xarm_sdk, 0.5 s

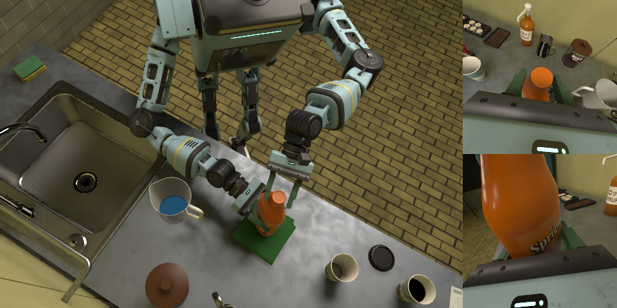R 696 -85 116, 80 59 -10, 59 -81 1, 73. L 683 -96 257, 69 -45 -57, -54 -84 -1, 52. Camera 913 -360 1138, -40 18 -90, 26 96 8
right.set_servo_cartesian([696.0, -84.8, 115.8, 175.5, -84.0, 40.7])
right.set_gripper_position(565)
left.set_servo_cartesian([683.0, -96.5, 257.2, -179.2, -55.5, -33.6])
left.set_gripper_position(406)

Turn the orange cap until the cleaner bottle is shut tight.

right.set_servo_cartesian([695.8, -84.9, 112.3, 178.4, -83.8, 37.8])
right.set_gripper_position(489)
left.set_servo_cartesian([683.1, -96.8, 258.0, -180.5, -55.9, 2.0])
left.set_gripper_position(117)
